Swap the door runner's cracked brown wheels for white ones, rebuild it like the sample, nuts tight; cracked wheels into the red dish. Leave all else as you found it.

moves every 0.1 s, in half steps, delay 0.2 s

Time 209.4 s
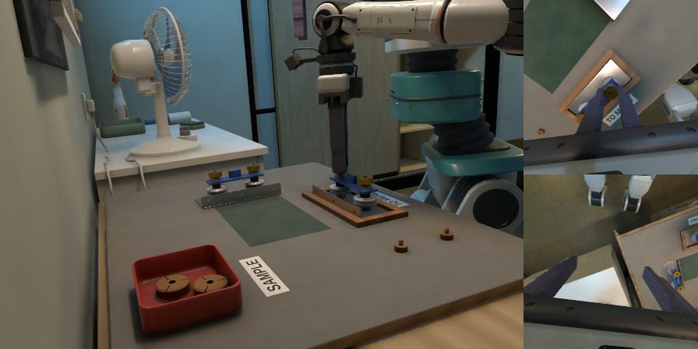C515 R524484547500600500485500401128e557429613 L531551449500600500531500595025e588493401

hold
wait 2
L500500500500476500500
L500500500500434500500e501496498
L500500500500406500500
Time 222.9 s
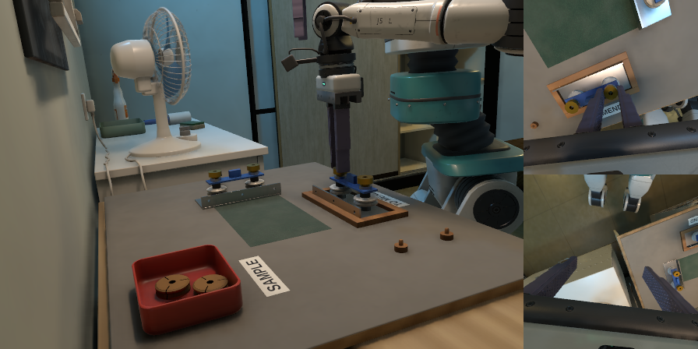C515 R524484547500600500485500401128e557429613 L531551449500600500488500599026e588493401

hold
L500502500500500500500
L500500500
L500498500
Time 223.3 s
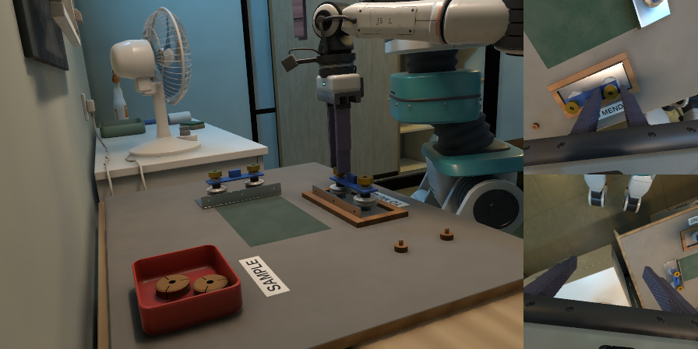C515 R524484547500600500485500401128e557429613 L531551449500600500489500599033e588493401

L500488500
L500476500
L500482500
hold
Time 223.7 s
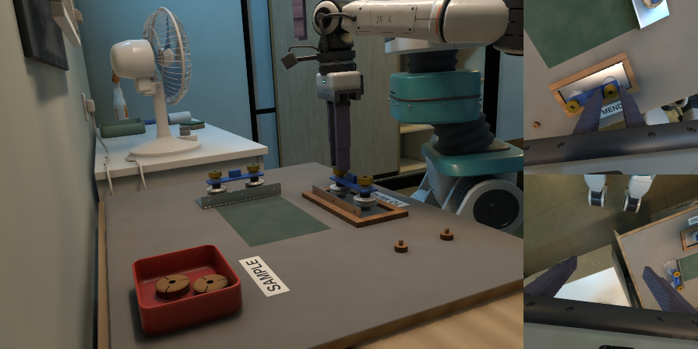C515 R524484547500600500485500401128e557430613 L531550449500600500489500599032e588493401

hold
L502480501500494500528
L506458502500484500500
L515444506500454500500
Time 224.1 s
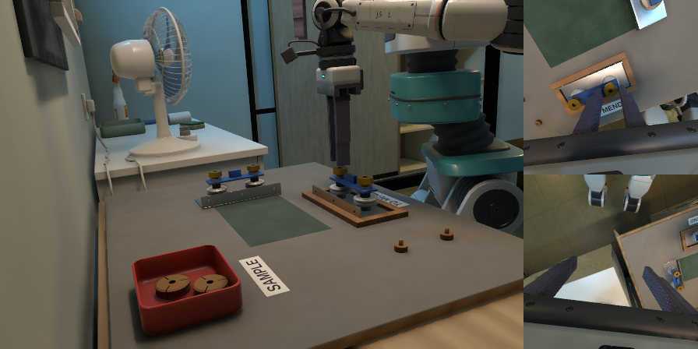C515 R524484547500600500485500401128e557429613 L531548449500600500489500599032e587493401

L523442509500424500500e496490499
L529450511500408500500
L529460511501404498500
L526468512501412498500
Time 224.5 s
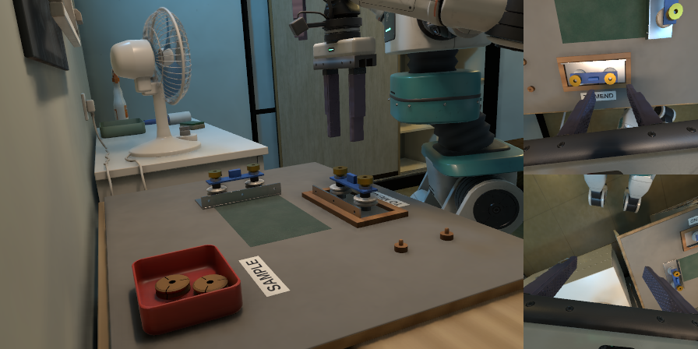C515 R524484547500600500485500401128e557430613 L535535450500600500449500586060e586492401

L521474508500428497500
L512486504498460499500
L504496501500486500500
hold
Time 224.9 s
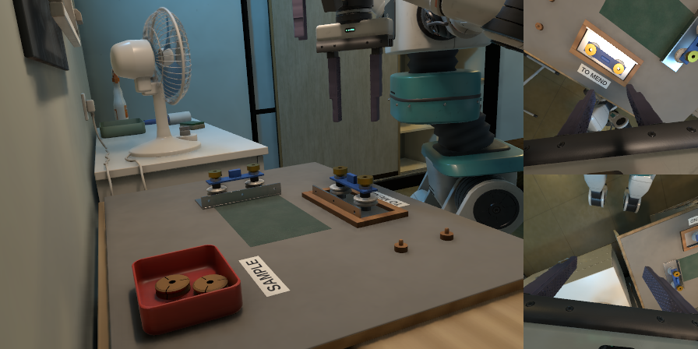C515 R524484547500600500485500401128e557430613 L540529452500600500409500542060e586491401

hold
hold
hold
hold
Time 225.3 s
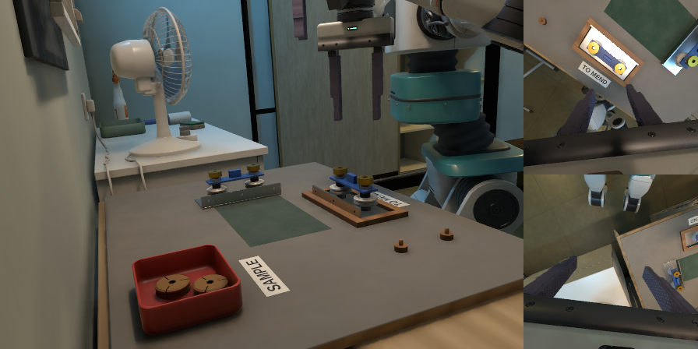C515 R524484547500600500485500401128e557430613 L540529452500600500408500540060e586492401

hold
hold
hold
hold
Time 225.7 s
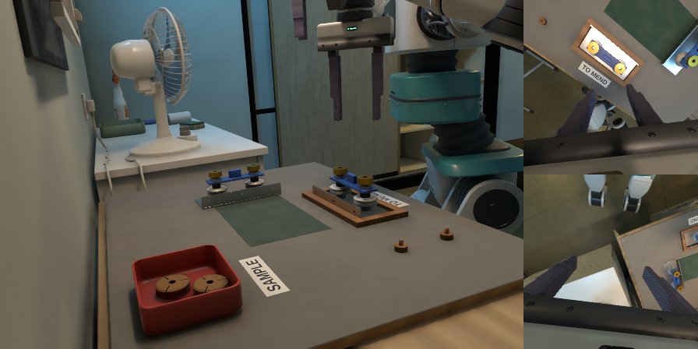C515 R524484547500600500485500401128e557430613 L540529452500600500408500540060e586492401

hold
hold
hold
hold
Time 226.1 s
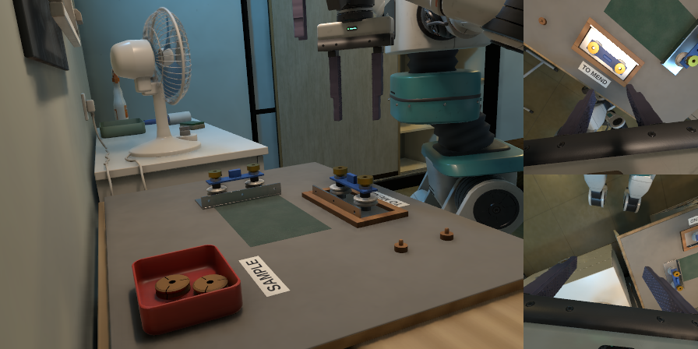C515 R524484547500600500485500401128e557430613 L540529452500600500408500540060e586492401

done
